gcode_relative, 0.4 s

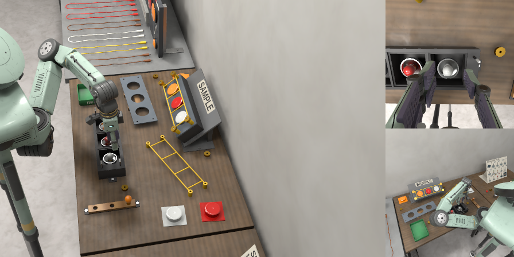R 489 -95 133, 6 -2 -100, -35 -94 0, 44. Base. Camera -10 -1256 1423, 43 58 -70, 83 -55 6

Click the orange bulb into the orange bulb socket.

G91 G1 X-23.3 Y-93.6 Z-1.0 A0.6 B0.8 C0.0 S44.4
